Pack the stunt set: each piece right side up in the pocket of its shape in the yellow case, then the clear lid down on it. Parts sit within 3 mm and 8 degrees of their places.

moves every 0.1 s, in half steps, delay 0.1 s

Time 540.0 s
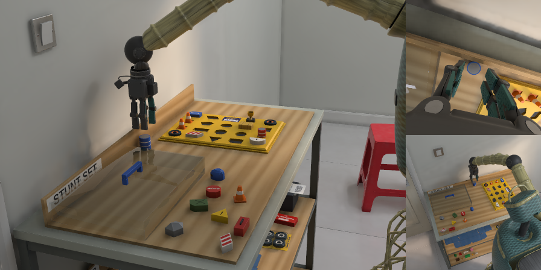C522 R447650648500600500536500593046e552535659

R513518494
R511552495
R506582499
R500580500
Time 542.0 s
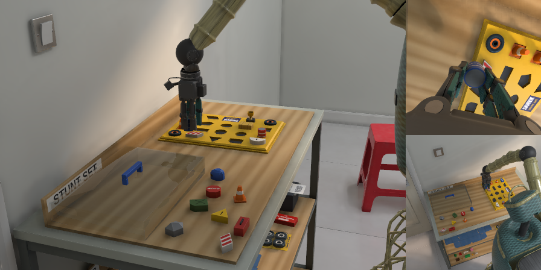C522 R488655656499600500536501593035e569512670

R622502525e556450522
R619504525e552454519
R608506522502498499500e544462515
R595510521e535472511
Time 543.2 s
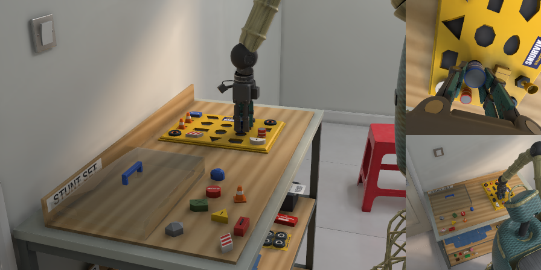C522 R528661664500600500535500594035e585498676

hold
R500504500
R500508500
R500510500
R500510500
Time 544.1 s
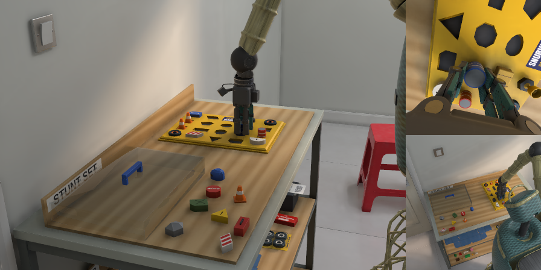C522 R528664664500600500535500594035e583500676

R500510500
R500508500
R500504500
hold
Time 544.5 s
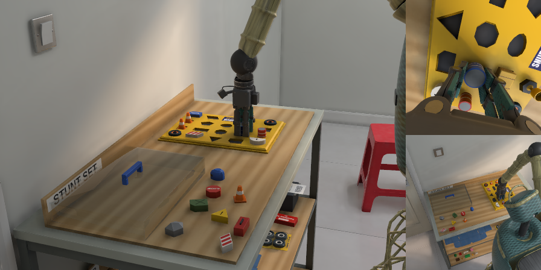C522 R528666664500600500535500594035e582501675

hold
R500502500500500500510
R500502500500500500507
hold
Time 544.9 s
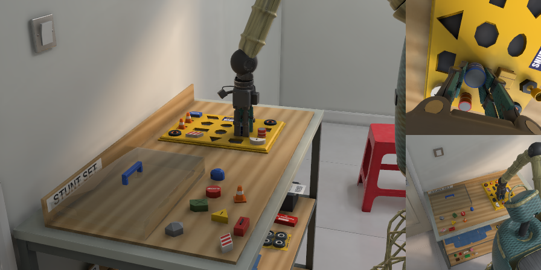C522 R528666664500600500535500594040e582501676

hold
R501484497
R502460499
R500428500
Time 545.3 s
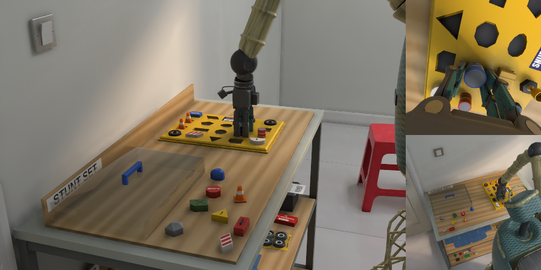C522 R528664664500600500535500594042e584499676

R500398500
R494400475
R481432432e520466468
R469468397499498498500
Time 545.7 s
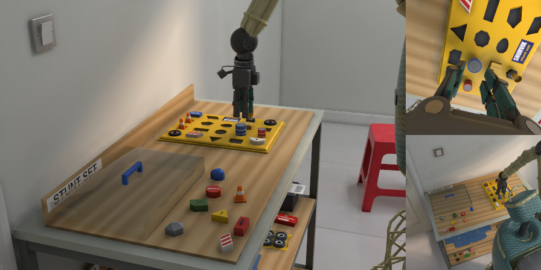C522 R527645661499600500535500594042e594488673

R462488382499496498500
R463496380500496500500
R464498378500496500500e456504426
R464498378500496500500
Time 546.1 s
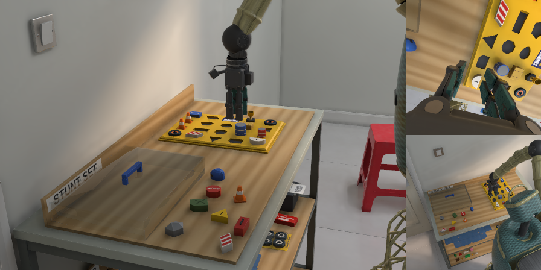C522 R519642636500600501533499594042e586488657

R464502381498496501500
R465506383498496501500
R465512383497494499500e458522432
R467522391e455530436
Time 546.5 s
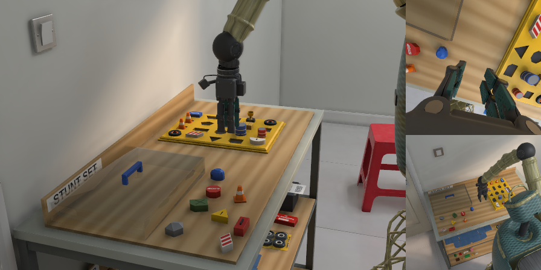C522 R512643614500600501530499595042e579489644

R472536406498498501500e456536440
R478544431
R487548456498498501500
R493542478
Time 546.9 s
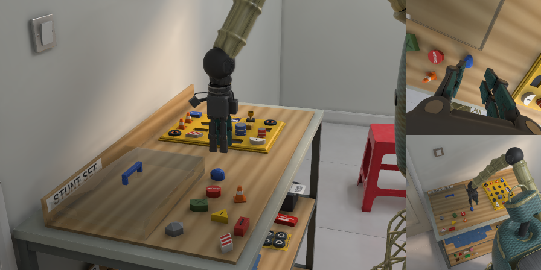C522 R506650594500600500528500596042e570496630

R497530492
R499516498
hold
hold
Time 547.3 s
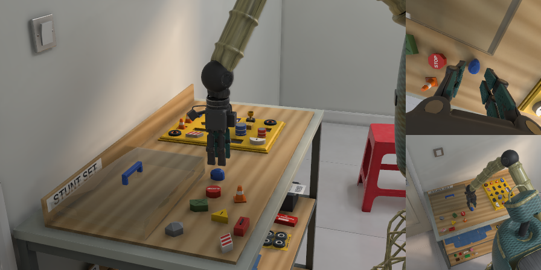C522 R505656591500600500528500596042e566501627

hold
R497528502
R495554503
R496558500
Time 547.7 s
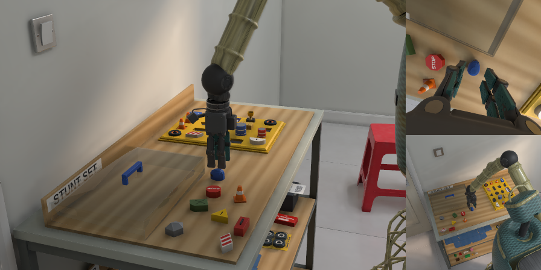C522 R505662591500600500528500596042e563505626

R497542499500500500479
R502520499
hold
R500500500
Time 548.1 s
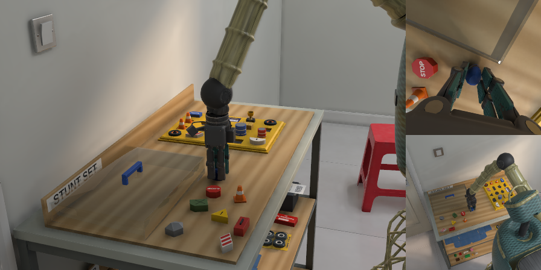C522 R505668591500600500528500596030e560509624

hold
hold
R501476506e512484511
R502450518e525466525
R505442553e533460553
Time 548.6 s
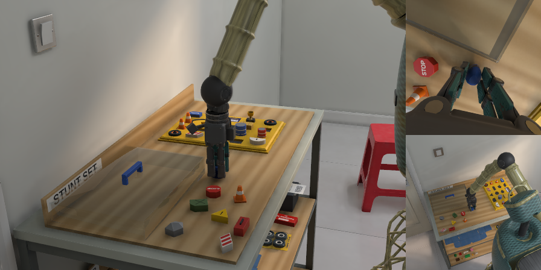C522 R505663593500600500527500596030e562505626

R509450591500502500500e536464577
R513468615e535474591
R512482622502502499500e532484589
R513492624502504499500
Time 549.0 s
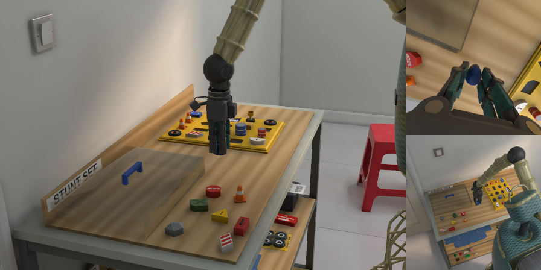C522 R507656612500600499528501596030e568500639

R512496622
R513500624
R512500625502504499500e532504581
R512500625e535506582
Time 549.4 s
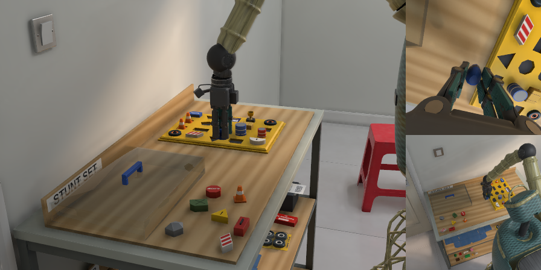C522 R510655642500600499531501595030e577499663

R513500624501504502500e535508579
R511500620e536510577
R512502617502502499500e537514574
R511506609502502499500e531518565
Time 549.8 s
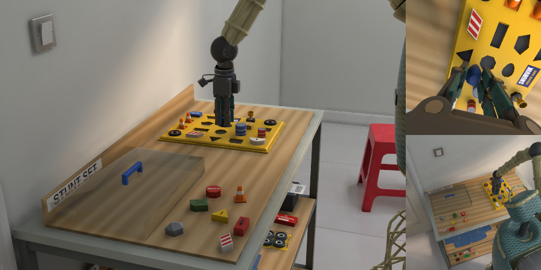C522 R512655665500600499533501594030e583501677

R511510597e528518556
R507514576503502501500e516518542
R506520551e505520527
R501522525e495516510
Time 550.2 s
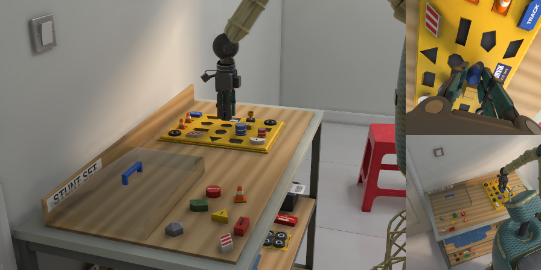C522 R515658685500600500534500594030e589506691

R500518507500500500500e491510501
R499508498e493504497
hold
hold
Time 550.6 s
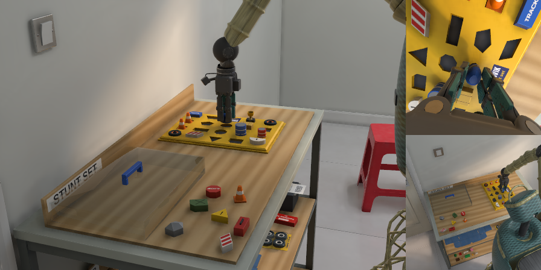C522 R515661686500600500534500594030e588508691

hold
R502500499
R502504496
R502508496500502500500
R502510496
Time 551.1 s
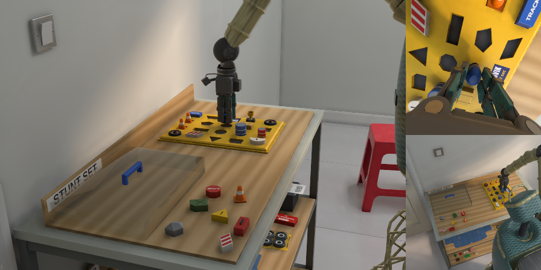C522 R515662685500600500535500594030e587508691

R502510499
R500510500
R500510500
R499510498
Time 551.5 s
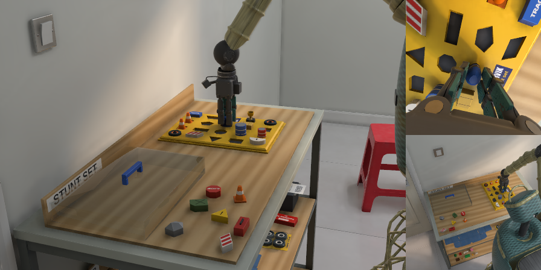C522 R515664685500600500535500594030e586509691

R499508498
R500508500
R500508500
hold
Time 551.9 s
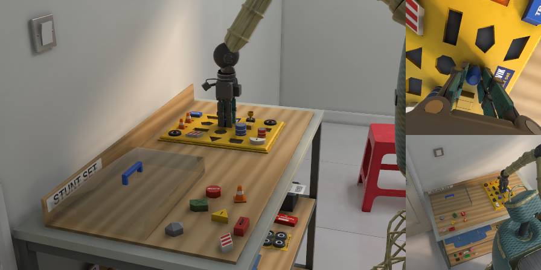C522 R515666685500600500535500594030e585511691

hold
R502500499
hold
hold
hold
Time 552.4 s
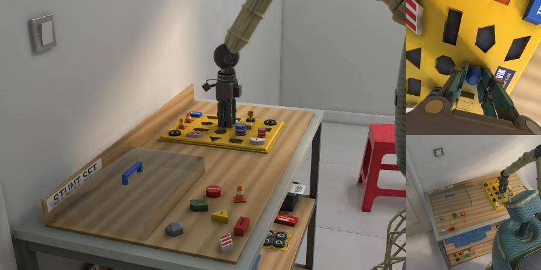C522 R515666685500600500535500594030e585511691

R500500500500500500510
R500500500500500500507
hold
hold
R499484498
